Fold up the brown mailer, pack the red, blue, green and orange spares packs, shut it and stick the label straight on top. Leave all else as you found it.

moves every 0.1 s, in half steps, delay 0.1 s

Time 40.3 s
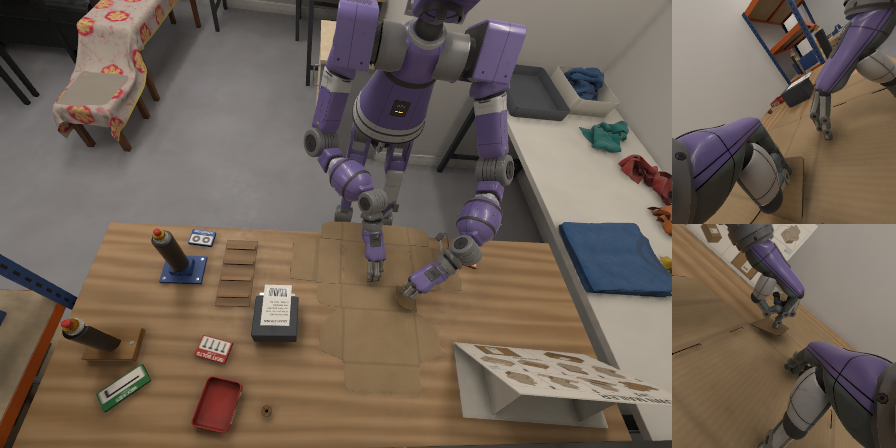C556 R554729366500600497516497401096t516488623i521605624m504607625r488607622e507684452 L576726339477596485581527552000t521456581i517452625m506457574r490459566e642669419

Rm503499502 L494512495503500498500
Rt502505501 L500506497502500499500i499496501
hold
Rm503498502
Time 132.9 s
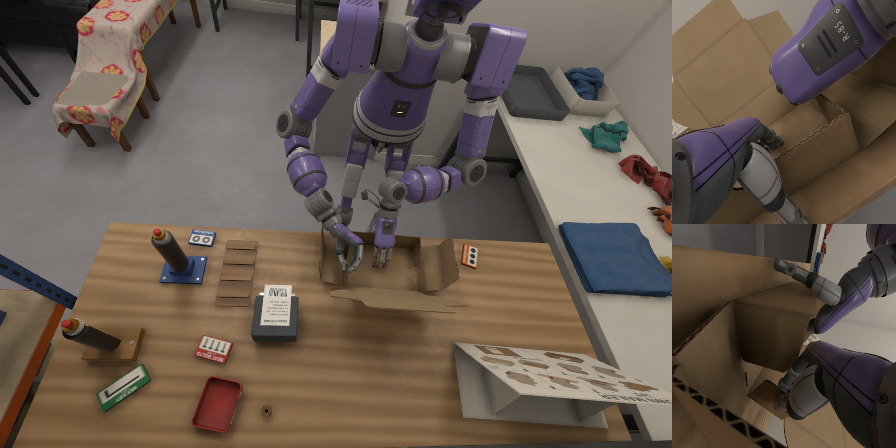C556 R532718355498545411600501498000t514537624i522549624m505549625r486548622e483678464 L557729377500600500503500600096t515511623i521395625m504393625r488393622e629680431

R501534532504508499500 Lt501499500
R504534525504520499500 Lt501499500
R503530520505528496500t508539478i498485492m503492496 Lm501502502
R501526514506520498500 Lt500498500
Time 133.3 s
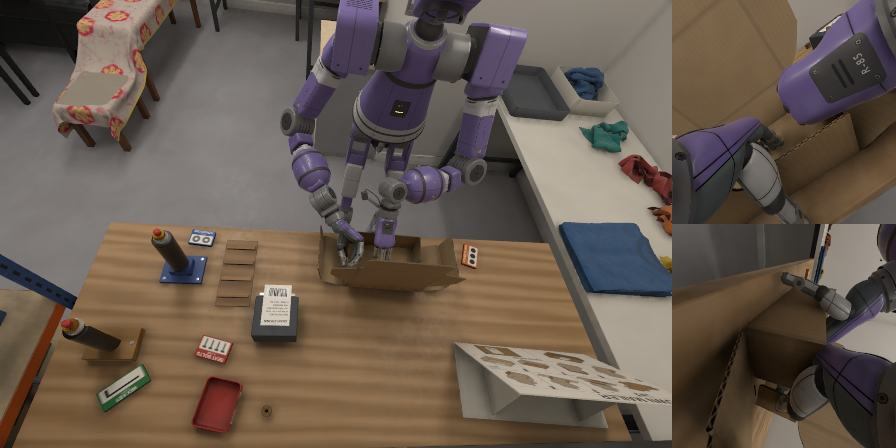C556 R533721359488545411599500487000t512537624i521548624m502549624r486549622e489682471 L557729378500600501503499600096t516510623i521395625m504393625r488393622e629680431

R497522510 Lt500497501
Ri500486493m501490495r504489494
Lt500499500
Lm501503503
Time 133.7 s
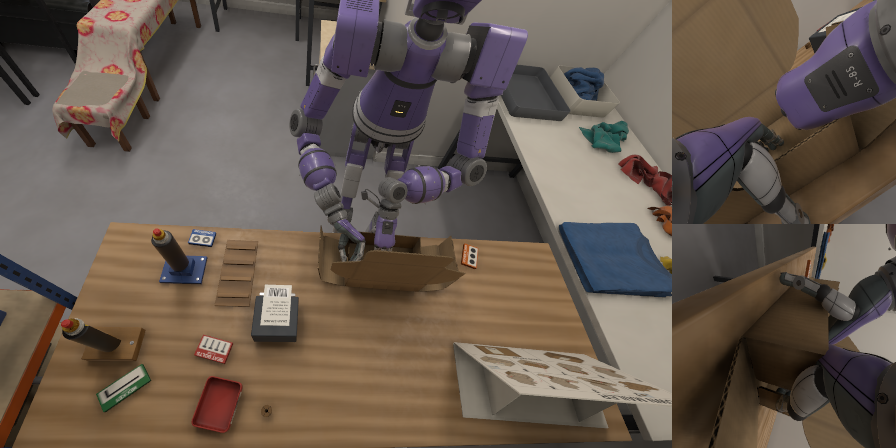C556 R532722359485547413599501484000t512537624i521548624m504550625r489550622e493684472 L557729378500600500503500600096t516508623i521395625m504393625r488393622e629680431

Rt510539478r500492495
hold
hold
R496520505
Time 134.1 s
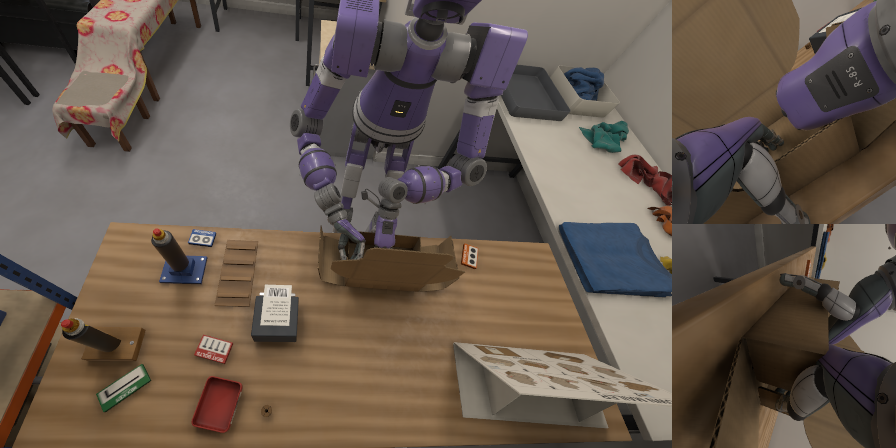C556 R532722360485547413599501484000t512537624i521548624m503550625r487550621e493684472 L557729378500600500503500600096t516508623i521395625m504393626r488393622e629680431

R496522505
Rt508539479i498482490m502489494r502495498 Lt499499500
Lm500503502
hold
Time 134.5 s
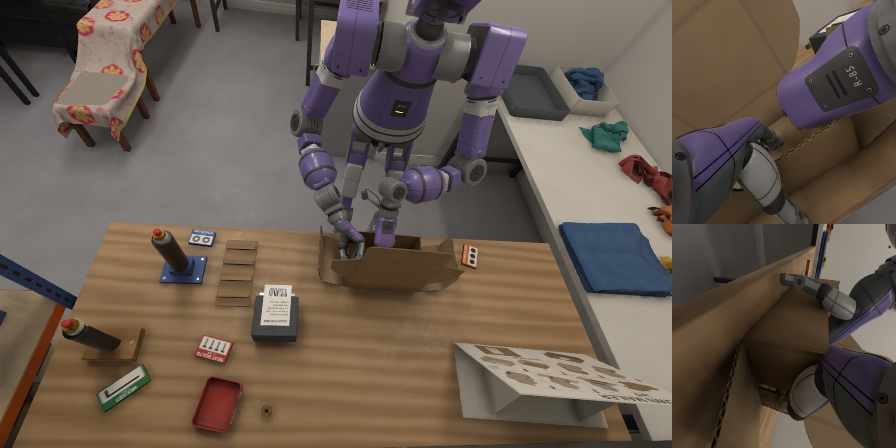C556 R532722360485548414599501483000t512537624i520548624m507550625r488551621e493684472 L557729378500600500503500600096t515508623i521395625m504393626r488393622e629680431

R499522506497500500500
hold
Lm501504501
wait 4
Lt501500500
hold
Lm500505503
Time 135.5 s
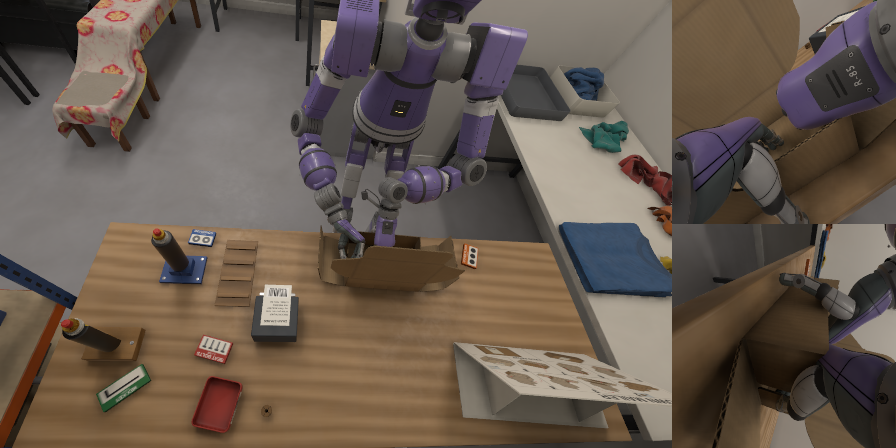C556 R532722360485548414599500483000t512537624i520548624m508550625r488551621e493684472 L557729378500600500503500600096t516509623i521395625m504393625r488393622e629680431

hold
hold
hold
Lm500505502
Lt499499500
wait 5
Lm501506503
hold
Lt500500501
hold
Lm500506502
hold
hold
hold
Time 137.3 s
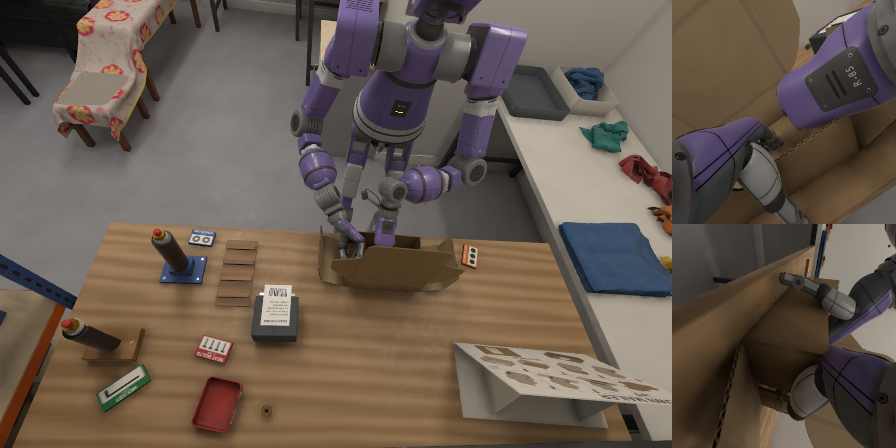C556 R532722360485548414599500483000t512537624i520548624m508550625r488551621e493684472 L557729378500600500503500600096t515508623i521395625m504393625r488393622e629680431

hold
hold
Lt500498500
Lm501506501
Lt500499500
Lt501499501
hold
Lt500499500
Lt500499500m500507503
hold
hold
Lt499499500
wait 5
Lm501507503
hold
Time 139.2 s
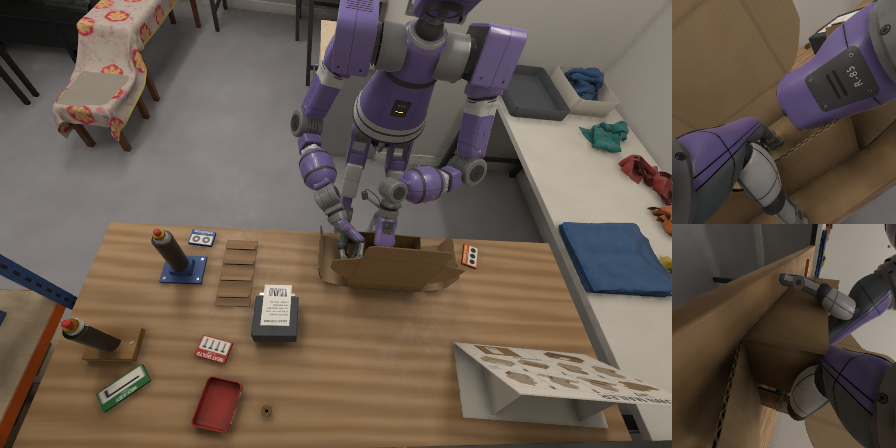C556 R532722360485548414599500483000t512537624i520548624m508550625r488551621e493684473 L557729377500600500503500600096t515508623i521395625m504394625r488393622e629680431

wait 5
L505480514t500493503i500504501m500507501r500504500
L509438526t500494502i500510501m500510500r500510500
L514404522t500497501i500511501m499509499r500512500e517486482
R499520506 L522400516504502499500t500503499i500508499m500510499r500512500
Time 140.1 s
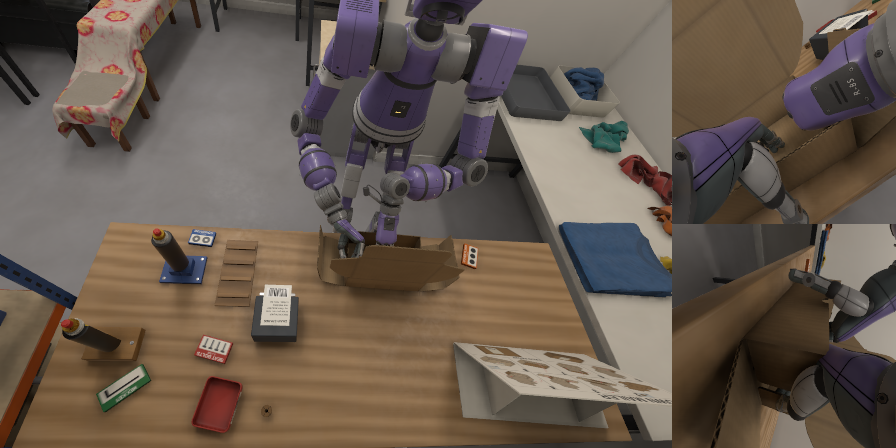C556 R532722360485548414599500483000t512537624i520548624m508550625r488551621e493684473 L559720381500600503503497600085t515503625i521404627m504402626r488400622e631679430

L534408505503508500500i500508499m500511500r500512500
L542426496501516502500i500509500m500512500r500512500
R499520506 L549450489497526502500i500511500m500512500r500512500
L552470486495534504500i500511500m500512500r500511500
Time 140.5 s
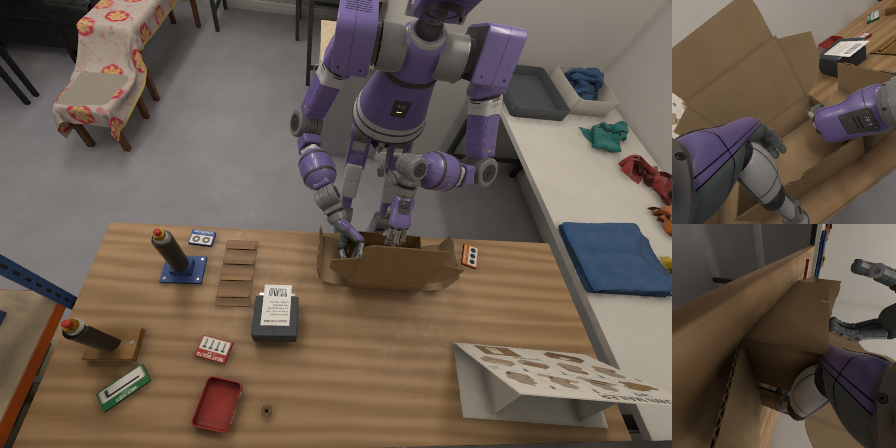C556 R532722360485548414599500483000t512537624i520548624m508550625r488551621e493684473 L565704382500600504509496600078t516507624i521413626m504414626r488414622e637676427

L556478485494538505500i500505500m500505500r500505500
L558482484495538506500i500505500m500504500r500504500
L556484485495536506500t500482502i500508499m500504499e591444512
L556482485494536505500t500497501i500503500m500502500
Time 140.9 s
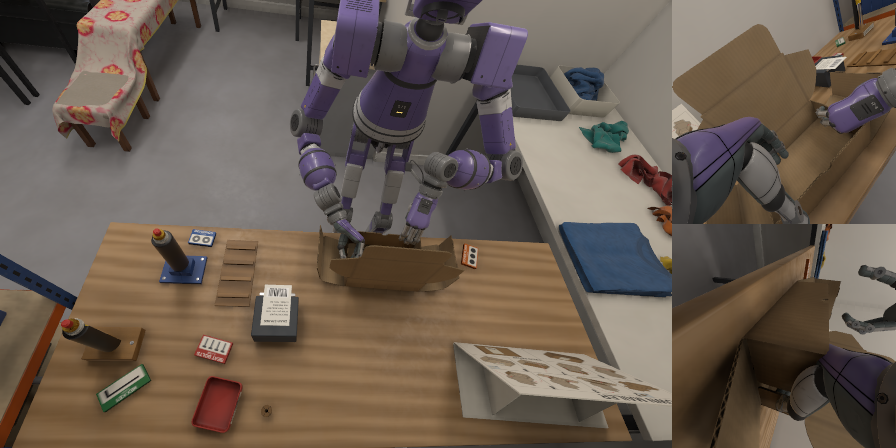C556 R532722360485548414599500483000t512537624i520548624m508550625r488550621e493684473 L578698379496600499538502593067t515506624i521424626m504425625r488424622e660665429

L555482484494536505500t500495500
R499522506 L558482481494538505500t500495498
L558486481496538505500t500493499i500499500
L557488480496538505500t500492499
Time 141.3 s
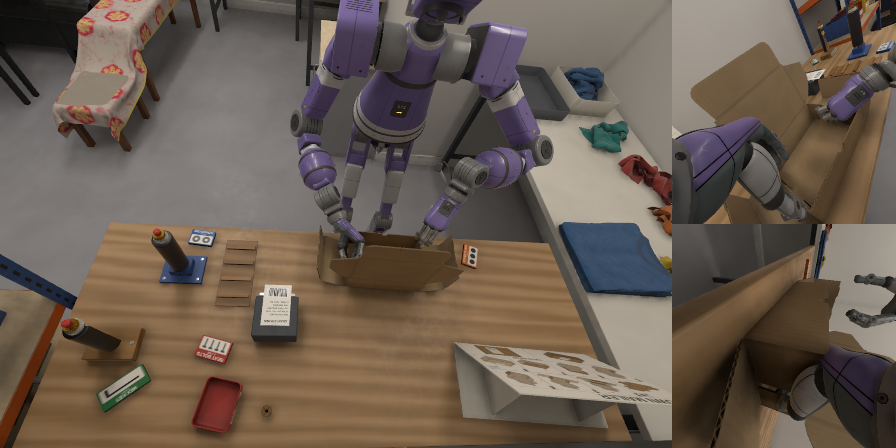C556 R532722360485548414599500483000t512537624i520548624m508550625r488550621e493684473 L590694375492600496561508579054t515495625i521426626m504426625r488425622e676651433

L558492477495536506500t500490500
L556494475494536505500t500493500i500503499m500501499
R501520504 L556494475494538505500t501478497i500512497m500506498
L556494475494536505500t499496500i500499500m500499500
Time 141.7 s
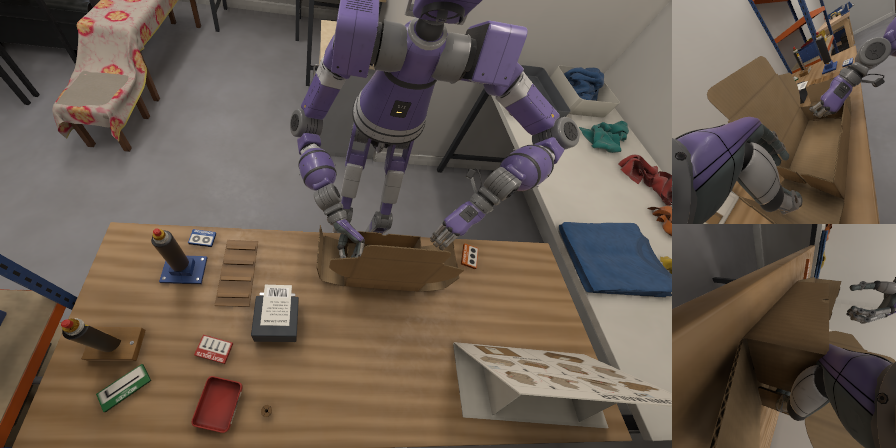C556 R532722360485548414599500483000t512537624i520548624m508549625r488550621e493684473 L602692371488599494579513560043t516485624i521428625m504427625r488425622e683639436

L558494474495538506500t500493499i500500501m500500501
L555496477495536506500t499505501i500493501m500496501
L562502479495532506500
L568512484495522506500i500497500
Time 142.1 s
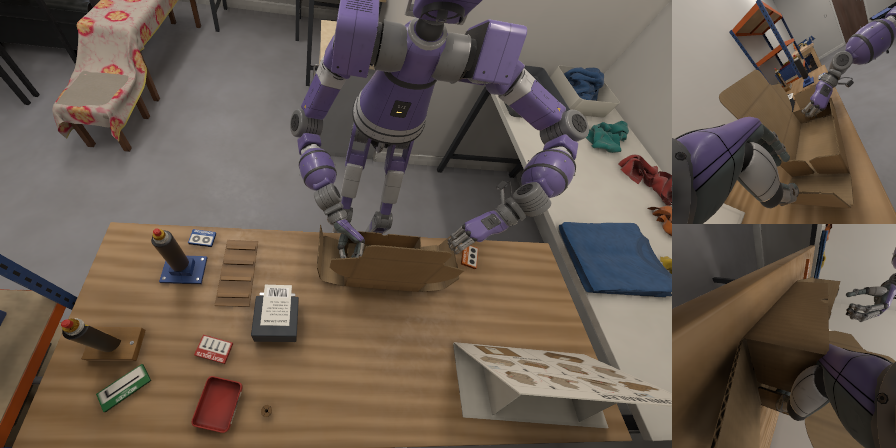C556 R532722360485548414599500483000t512537624i520548624m508549625r488550621e493684473 L615690366482598494591519536036t515478624i521428625m504426625r488425622e685637436

L582528489494508509500
L589548496496496511500
L567574500495494516500
L533594501491496522500
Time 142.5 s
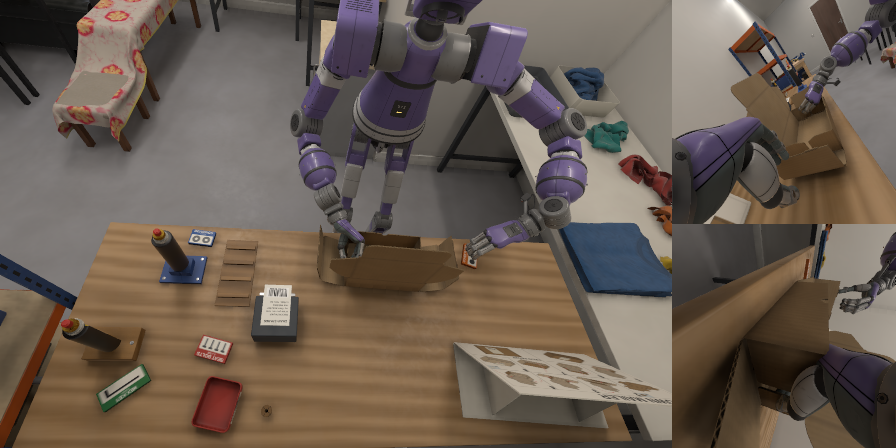C556 R532722360485548414599500483000t512537624i520548624m508549625r488550621e493684473 L632697364474596491591528532040t515480624i521426625m504425625r488425622e685640441

L484592502489498526500
L454578502490500527500
L458546501495500516500e470544497
hold
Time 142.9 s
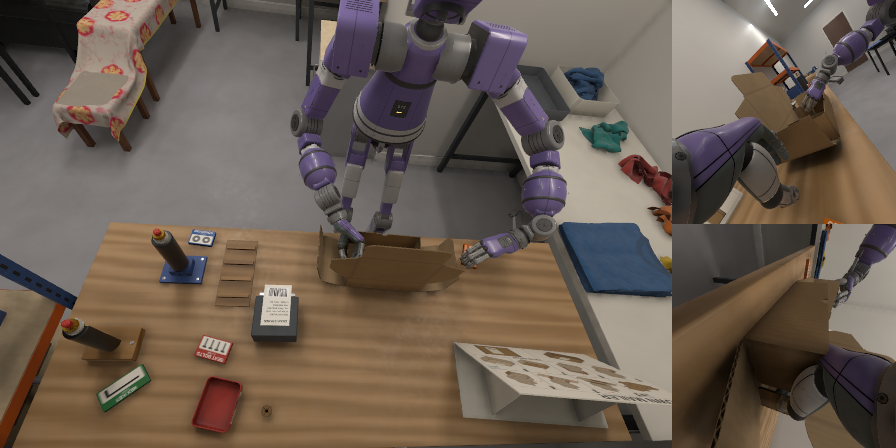C556 R532722360485548414599500483000t512537624i520548624m508549625r488550621e493684473 L627714364456588485583547530040t515480624i521426625m504425625r488425622e677655441

L499502498
L499502498500500500500
hold
hold
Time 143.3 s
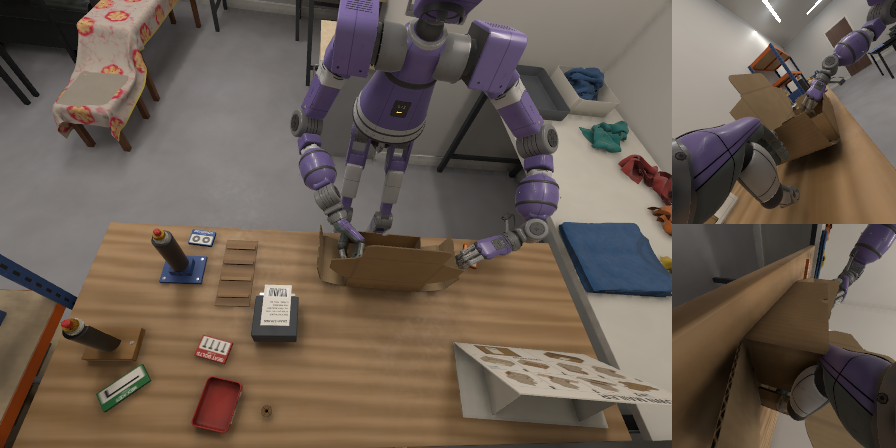C556 R532722360485548414599500483000t512537624i520548624m508549625r488550621e493684473 L627715364456588484583547530040t515480624i521426625m504425625r488425622e677654441

hold
hold
hold
L499500498
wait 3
L470488493498514504500
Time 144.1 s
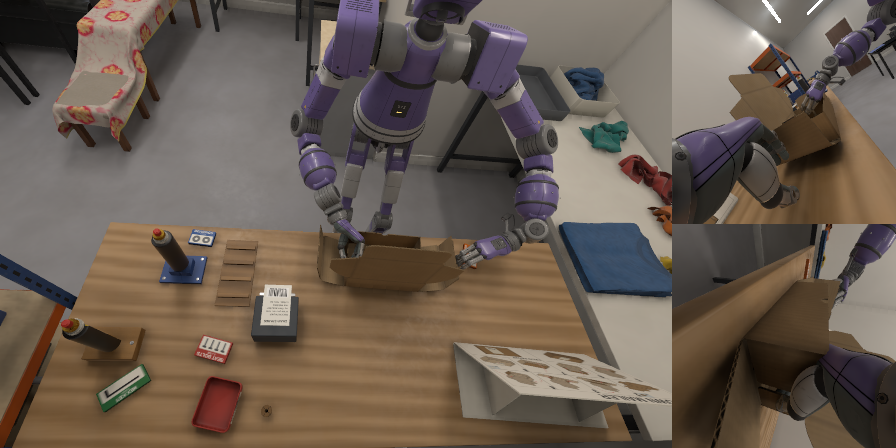C556 R532722360485548414599500483000t512537624i520548624m508549625r488550621e493684473 L626715364456588484583547530040t515480624i521426625m504425625r488425622e677654441

L438474487498528507500t500502500i500498500m500498500r500498500
L420464487499534506500
L418460491499532506500t500503500i500498500m500498500r500497500
L414464492499532506500t500503500i500497500m500497500r500497500
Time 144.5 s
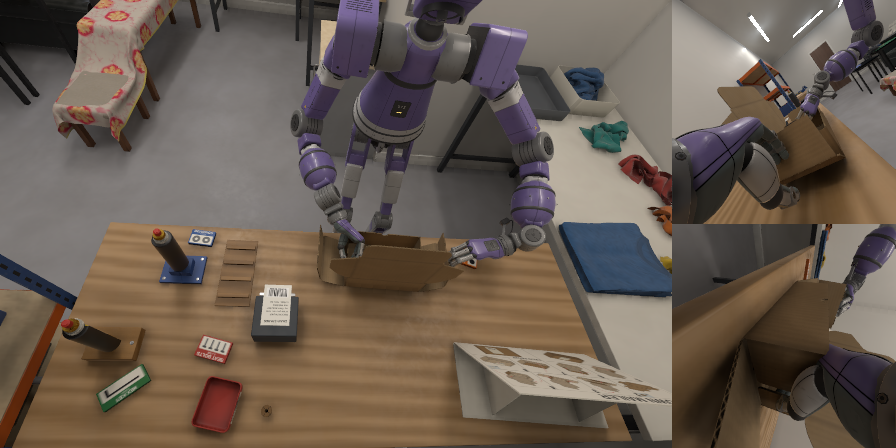C556 R532722360485548414599500483000t512537624i520548624m508549625r488550621e493684473 L614709362450586492585551514043t515482624i521425625m504424625r488424622e673656435

L411474494501528504500i500496500e456504448
L419494495501520502500t500503500i500494500m500497500r500497500e459506458
L429508498502514499500e463510470
L443524500500506487500i500496500m500499500
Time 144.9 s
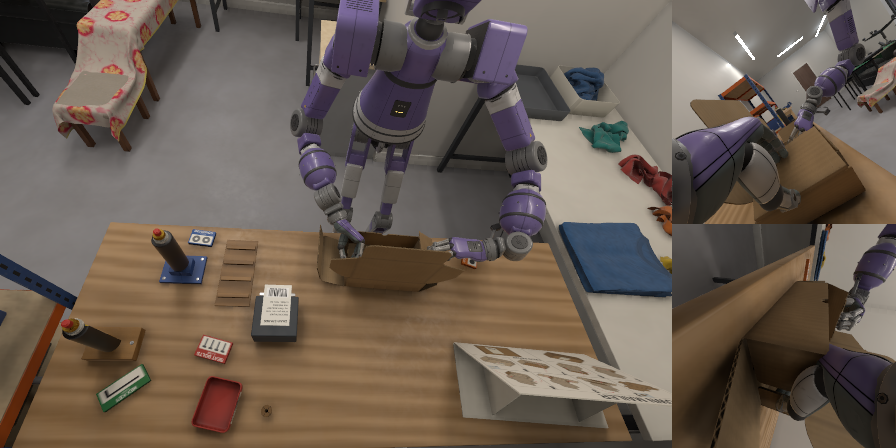C556 R532722360485548414599500483000t512537624i520548624m508549625r488551621e493684473 L595706362448585502585552498051t515486624i521420625m504421625r488420622e662658423

L457526499498502474500i500499500
L466540501499500466500i500501500
L474534499498500464500i500503500m500502500r500502500
L484530499499500461500t500494500r500505500
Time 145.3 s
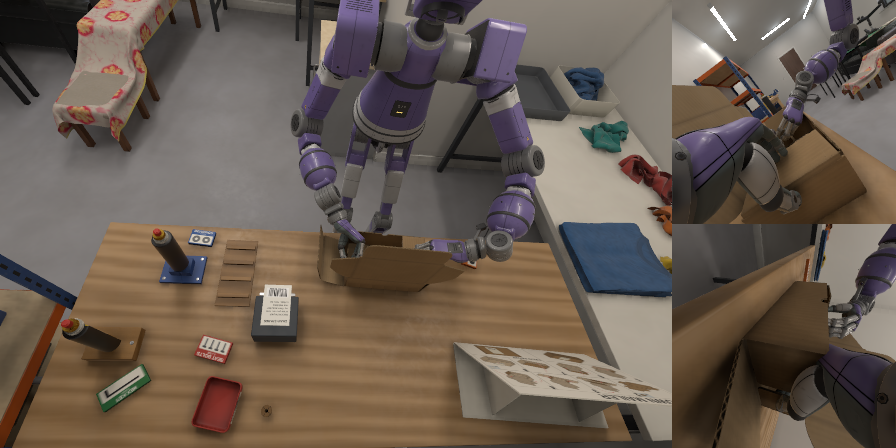C556 R532722360485548414598500483000t512537624i520548624m508549625r488551621e494684473 L588712362468595502595532496052t515487624i521420625m504420625r488420622e660657419

L489524498497498460500t501484498i500507499m500504499r500502500
L489518498495498459500t501480497i500509499m500505499r500503500
L490512500491500462500t501490499i500504500m500504500
L491518502482500476500t501491499i500505500m500506500r500505500e505488494
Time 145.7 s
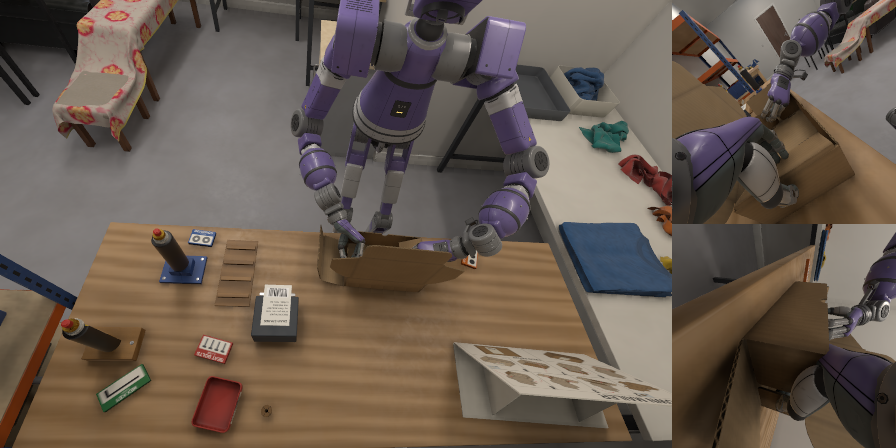C556 R532722360485548414598500483000t512537624i520548624m508549625r488551621e494684473 L588716362493600499600507497039t515478624i521426625m504423625r488423622e659654415

L495528504470500493500t501489498i500505499m500505499r500505500e520500517
L501536504464500502500t501486497i500505499m500505499r500505500
L501538504462500503500t501484497i500505500r500504500
L501538504462500503500t501484497i500505500m500503500
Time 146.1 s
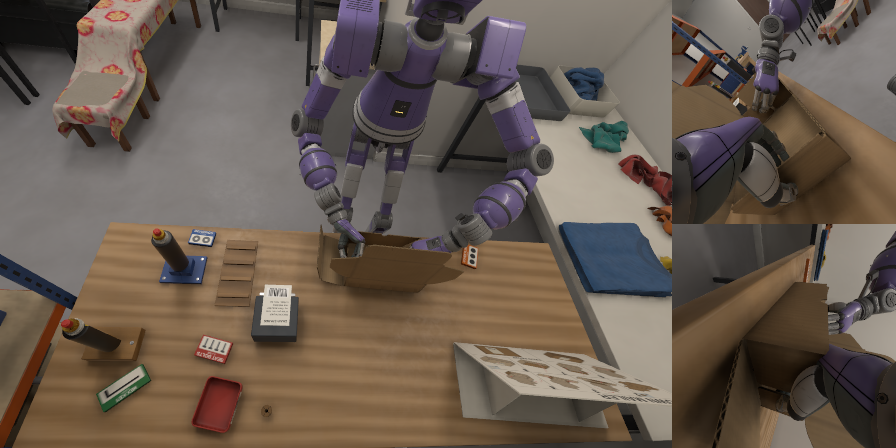C556 R532722360485548414598500483000t512537624i520548624m508549625r488550621e494684473 L589722361500596474600499497030t515475623i521431624m504430624r488430622e663654419

L502532503462500503500t502484496i500505499m500503500r500502500
L503524500468502501500t503483496i500507499m500504500r500503500
L505518496474504499500t503483496i500507499
L504514495485506504500t503483496i500508499m500503500
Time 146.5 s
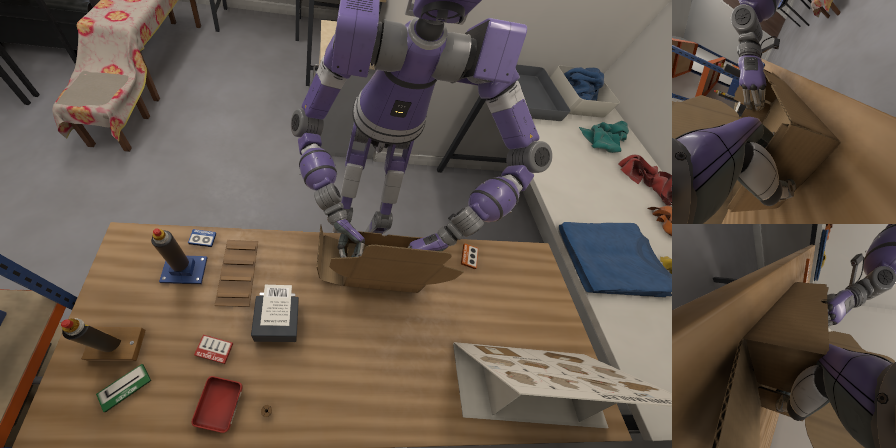C556 R532722360485548414598500482000t512537624i520548624m508549625r488550621e494684473 L590725361498588452600500496022t514470623i521433624m504433624r488433622e666656425

L506512495495506506500t503482495i499510498m500504499r500502500
L506508495502506509500t503481494i499511497m500505499r500503500
L506508495503506510500t503481494i499512497m500505499
L505506496501508512500t504482494i500514496m500506498r500502500
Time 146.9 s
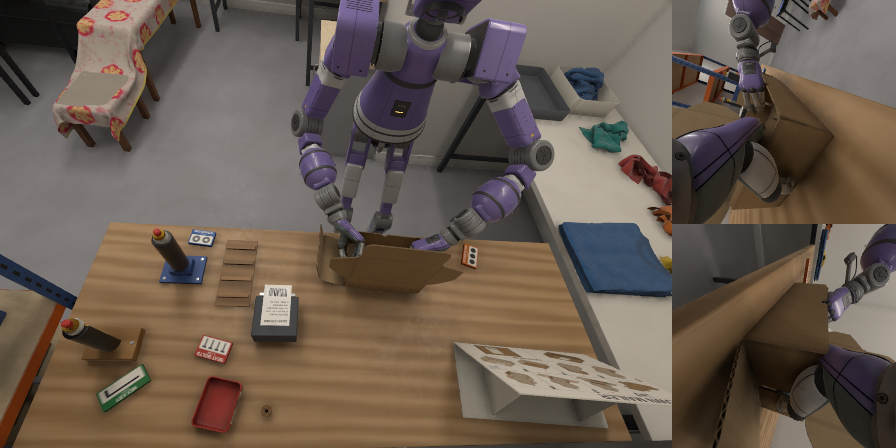C556 R532722360484549414598500482000t512537624i520548624m508549625r488550621e494684473 L591726360491587451599506491016t514466622i521434624m504435624r488436622e668655426

L505504496500508513500t504481494m500507498e502500503
L505504496501506512500t504481493i500516495m500508497r500502500
L504502495501506512500t504480493i499517495m500509497r500503500
L504500495500506510500t504480492i499518494m500510496r500506498
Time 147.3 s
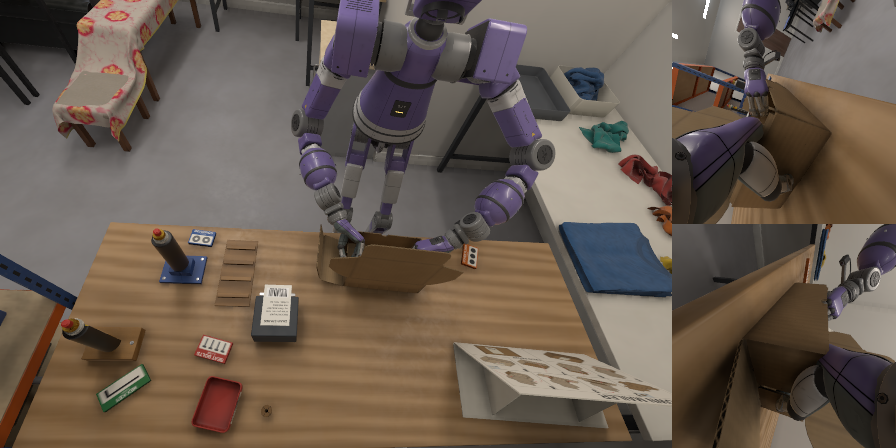C556 R532722360484549414598500482000t512537624i520548624m508549625r488550621e494684473 L591726360481586452598514486013t514463622i522435625m504436624r488436622e668656427

R500518503 L504500495500504507500t505479491i499518493r500506498
L502498496t505478491i499519493m501511496r500506498
hold
Lt505477490i498520492m501511495r501506498
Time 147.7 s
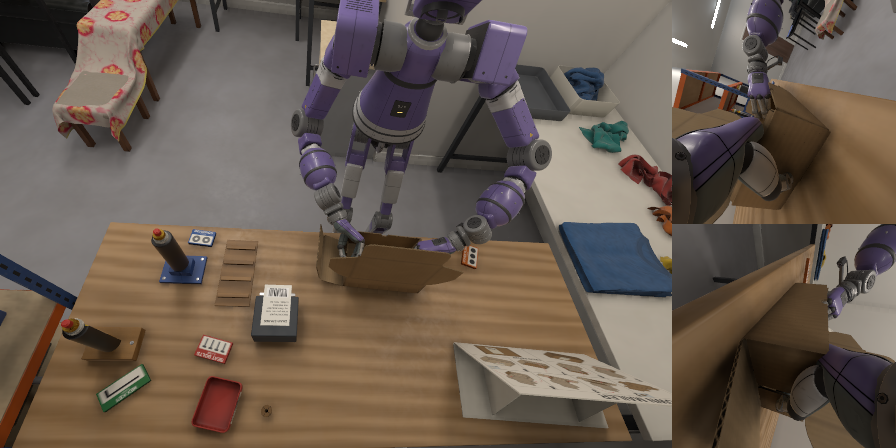C556 R532722360484548414598500482000t512537624i520548624m508549625r488550621e494684473 L591725360478585452597516484010t515462622i522437625m504437625r487438622e668657428

hold
L500500497t505476489i498520492m500511495r501507498
hold
Lt506474488i499520491m500512494r500507497
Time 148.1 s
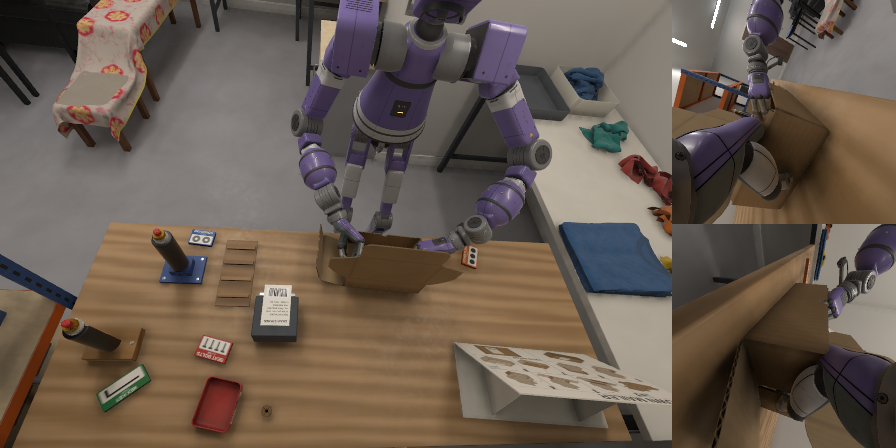C556 R532722360485548414598500482000t512537624i520548624m508549625r488550621e494684473 L591725360478585452597516484009t514461621i520438624m504438624r488438622e668657428

hold
L500504497t506477490i501517494m501511495
L499524496t505482493i501514495m501509495r501506498
L500544497t505486495i501512496m501508496r501505498
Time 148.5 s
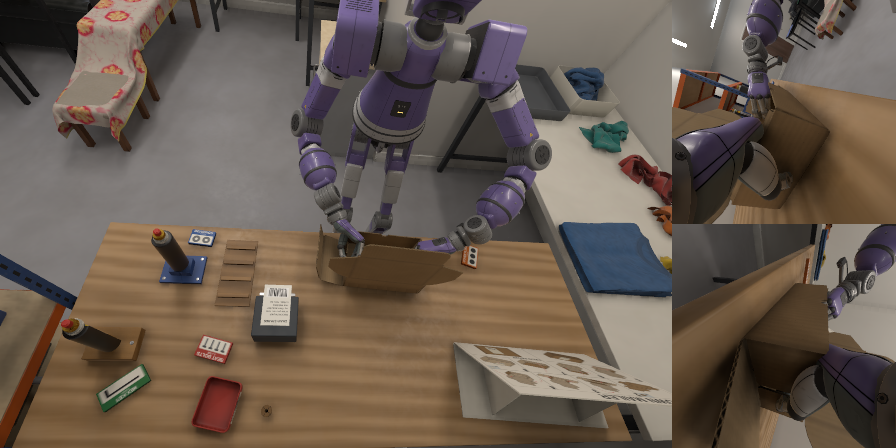C556 R532722360484549414598500482000t512537624i520548624m508549625r488550621e494684473 L591726359478585452597516484006t514460621i521440624m504439624r488439621e667658428

L500548503t504490497i500510497m500506497
Lt503487496i500504499m500500501r500501500
R502520503 L502538503t503488496i500503499
R502522503 L502532503t503488496
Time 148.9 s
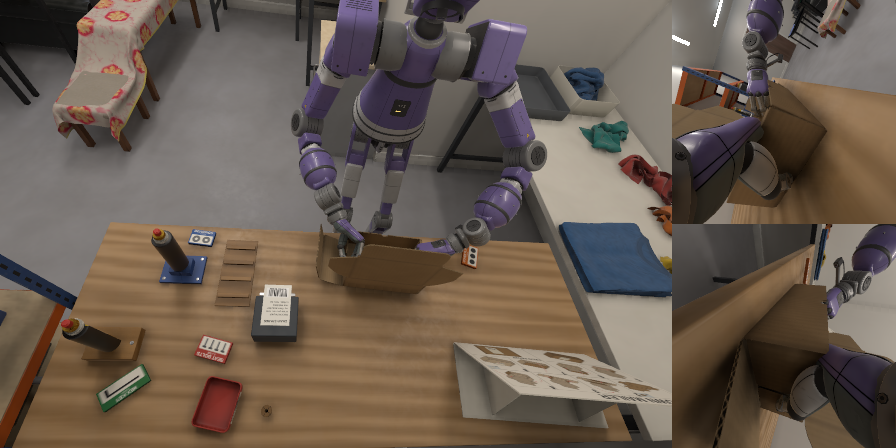C556 R532722360484549414598500482000t512537624i520548624m508549625r488550621e494684473 L591728359478586453597517486006t513462622i521442623m505440624r488440621e666659428

Lt503490496i500503499
R501518502 Li500502499
Lt504491497
R502516503 L501532502m500500499
hold
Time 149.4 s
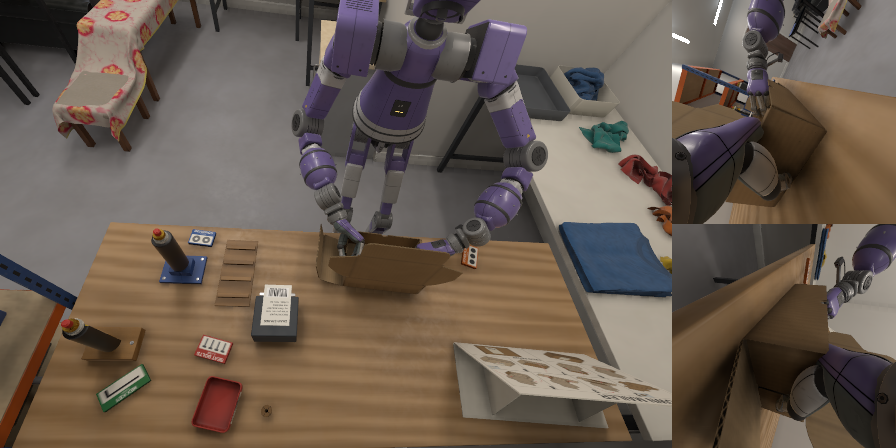C556 R532723360484549414598500482000t512537624i520548624m508549625r488550621e494684473 L591728359478586454598517486006t513462622i521441623m505440623r488440621e666659428

hold
R500512500498496497500t504521492i499491495m498494497r500498499
R500508497501492494500t499500500i500499500m500499500r500499500
R499504496504492495500t500499500i500501500m500501500r500501500 Lm500500501
R500500493505492494500t501499500i501502500m501502500r500502500
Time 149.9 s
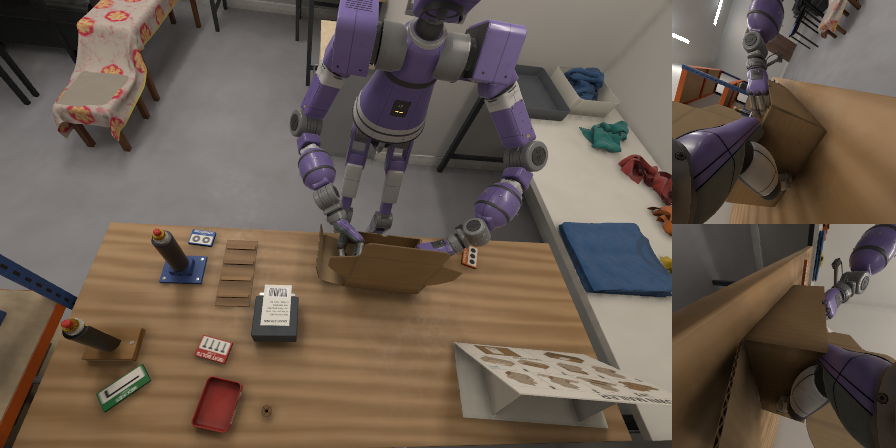C556 R532723360487551415599498484000t511535624i520549624m508550625r488551621e491683471 L591728359478586454598517486006t513462622i521441623m505440623r488440621e666659428

R500496490507492492500t501500499i500503500m501503500r500503500 Lt503492497
R499494488507492492500t501499499i500504500m501504500r500504500
R499492488507494492500t502494500i500511501m500509500r500509500 Lt503490497i500504499m500502499
R498486491510496493500t503489500i500517501m499514501r500514500 L500532503496502501500
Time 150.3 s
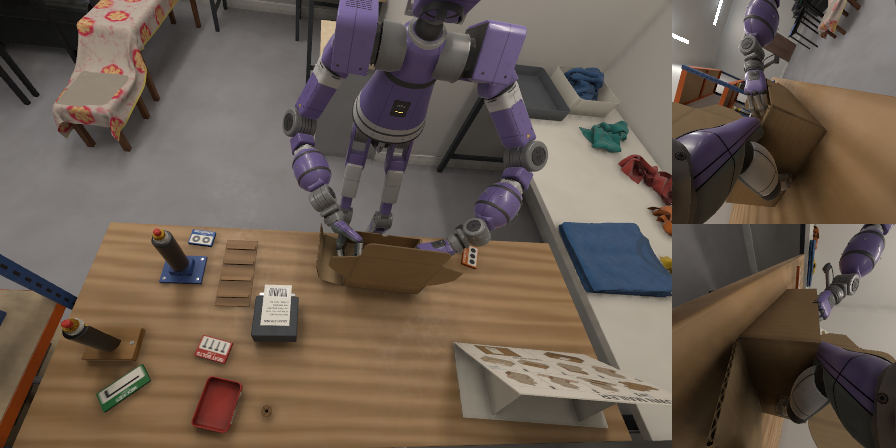C556 R532722359494556417599494489004t512533624i520552624m509554625r488555621e486681467 L591728359478586454597517486006t513462621i521441623m505440624r488440621e666659428

R500454497517498492500t503486501i500519502m498517501r500518500
R500420503525500494500t502491500i500515501m498511500
R492408506530504493500m499507499r500508500
R483416508531506492500m497503500
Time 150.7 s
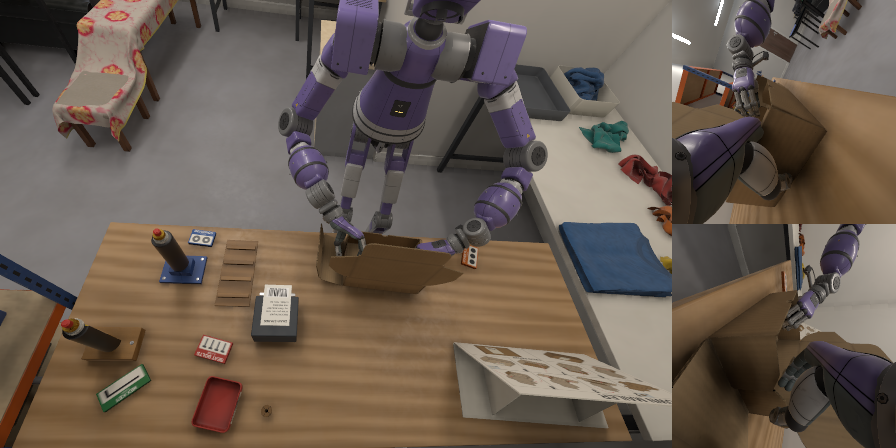C556 R532712360498565424599491489035t515521624i521571626m507571626r488572621e484679465 L591728359478586454597518486006t513462622i521442623m505440624r488440621e666659428

R479434506533504491500m498502500
R475446504533504488500m498501500e479480466
R471454501534504485500
R468460504534504485500
